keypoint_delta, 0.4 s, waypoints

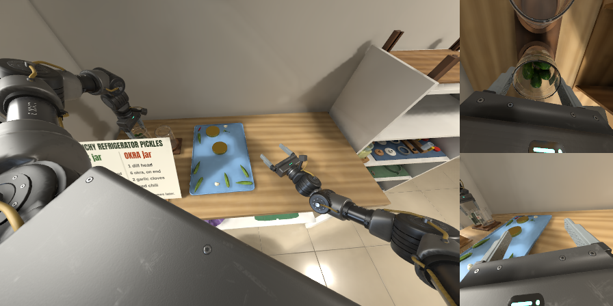R 203 582 439, -53 5 84, 84 0 54, 108. L -479 587 564, 0 100 0, -11 0 -99, 82. Base. Head 26 53. Camera 720, 0 80 59, 100 0 0

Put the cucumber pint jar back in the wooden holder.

R500500499501500501501500501 L501506499501499513498500488 B500500500
